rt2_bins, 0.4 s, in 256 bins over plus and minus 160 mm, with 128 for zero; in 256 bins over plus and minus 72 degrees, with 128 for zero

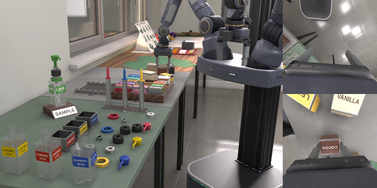R 156 -503 71, 0 0 -100, 60 -80 0, 63. L 409 236 259, 0 0 -100, 0 100 0, 110. Base. Camera 1390 1040 495, -54 -79 -29, -82 57 0

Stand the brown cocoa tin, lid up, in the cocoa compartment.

0 147 152 183 128 128 162 122 128 128 128 128 128 128 0 128 128 128
